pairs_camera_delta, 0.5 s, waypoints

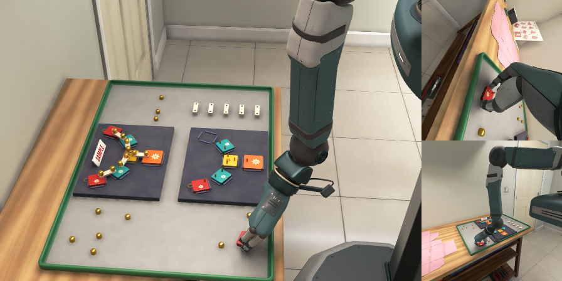R 84 207 1166, -32 58 75, -49 57 -66, 22, tips 14 20 125, 14 70 126, 7 43 74. Base. Camera 945, -1 -75 -66

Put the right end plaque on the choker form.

position x=-2 y=+0 z=+2 rotation rx=-9.0 ry=+21.0 rz=+3.5 grip=-16 thumb thumb_x=+1 thumb_y=+6 thumb_z=-1 index index_x=+1 index_y=-6 index_z=-1 middle middle_x=+0 middle_y=+0 middle_z=-5
